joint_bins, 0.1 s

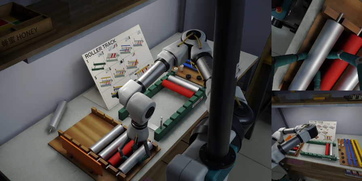R joints 109 44 -108 133 -97 77 -91, 369 -104 850, 14 0 -99, 99 -1 14, 44, tips 0 -29 201, 25 15 200, -23 14 200. Torso joints 280. Base. Camera -163 513 1815, 51 -61 -61, -77 -64 -1

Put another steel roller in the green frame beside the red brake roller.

128 128 128 128 128 128 128 38 128 131 127 127 128 127 129 127 127 128 128 128 128
